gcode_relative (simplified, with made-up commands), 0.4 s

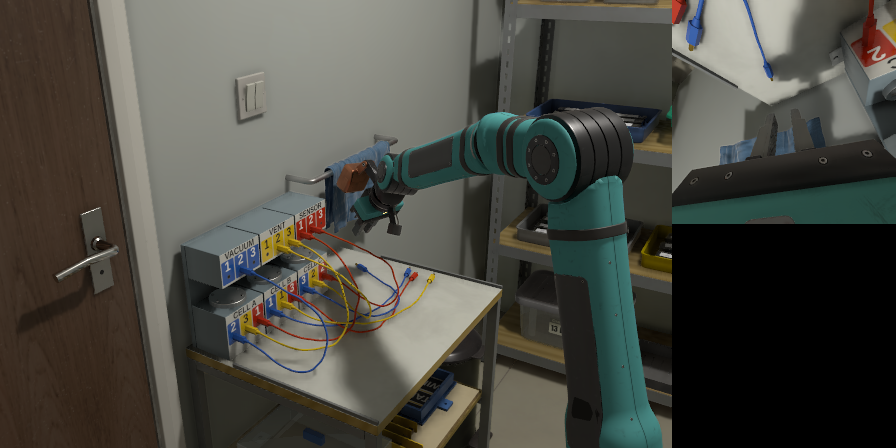R 877 -182 126, 62 -3 -78, 5 100 0, 20. Base. Camera -283 763 769, 74 -55 -39, -61 -79 -2

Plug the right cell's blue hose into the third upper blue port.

G91 G1 X4.2 Y-6.3 Z-67.6 A0.2 B-0.1 C-0.9 S20.5
